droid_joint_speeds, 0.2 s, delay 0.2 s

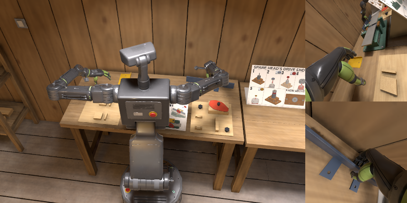R joints 77 54 -101 66 66 -47 34, 575 -461 32, -19 -13 -97, 96 -21 -16, 28, tips 15 25 124, 21 69 125, 4 68 126, -12 69 122, -28 71 109. L joints 73 91 -86 105 137 -47 -71, 402 348 168, 13 -22 -97, -48 84 -26, 89, tips 16 6 124, 21 -99 125, 4 -99 125, -13 -99 121, -27 -98 106. Torso joints 469. Base. Camera -1079 -141 1501, 69 6 -72, 5 -100 -3

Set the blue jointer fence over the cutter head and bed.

[0.00, 0.00, 0.00, 0.00, 0.00, 0.00, 0.00, 0.76, 0.000, 0.019, 0.000, 0.000, -0.025, 0.000, 0.000, -0.030, 0.000, 0.000, -0.025, 0.000, 0.000, -0.025, 0.000, 0.00, 0.00, 0.00, 0.00, 0.00, 0.00, 0.00, 0.07, 0.000, 0.000, 0.000, 0.000, 0.000, 0.000, 0.000, 0.000, 0.000, 0.000, 0.000, 0.000, 0.000, 0.000, 0.000, 0.000, 0.000, 0.000, 0.00]
